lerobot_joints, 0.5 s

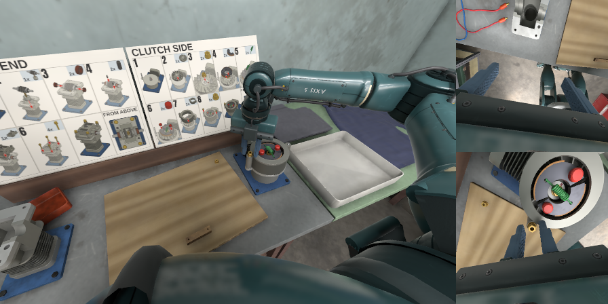R joints 90 55 -89 111 -90 90 -83, 427 -231 946, 0 0 -100, -64 -77 0, 24. L joints 129 78 -93 123 -63 114 -129, 299 330 1128, 0 0 -100, 0 -100 0, 110. Torso joints 379. Base. Camera 105 -30 1310, 66 -27 -70, -37 -93 0
{"right_j1.pos": 89.5, "right_j2.pos": 54.6, "right_j3.pos": -89.4, "right_j4.pos": 111.4, "right_j5.pos": -90.3, "right_j6.pos": 90.3, "right_j7.pos": -83.2, "right_grip.pos": 22, "left_j1.pos": 128.9, "left_j2.pos": 78.3, "left_j3.pos": -93.0, "left_j4.pos": 123.4, "left_j5.pos": -62.5, "left_j6.pos": 114.0, "left_j7.pos": -129.0, "left_grip.pos": 100, "t1.pos": 378.8, "forward.pos": 0.0, "left.pos": 0.0, "turn_left.pos": 0.0}

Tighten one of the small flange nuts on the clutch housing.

{"right_j1.pos": 88.4, "right_j2.pos": 54.7, "right_j3.pos": -88.0, "right_j4.pos": 111.3, "right_j5.pos": -90.6, "right_j6.pos": 90.9, "right_j7.pos": -130.8, "right_grip.pos": 0, "left_j1.pos": 128.8, "left_j2.pos": 78.3, "left_j3.pos": -93.0, "left_j4.pos": 123.5, "left_j5.pos": -62.5, "left_j6.pos": 114.0, "left_j7.pos": -129.0, "left_grip.pos": 100, "t1.pos": 378.8, "forward.pos": 0.0, "left.pos": 0.0, "turn_left.pos": 0.0}
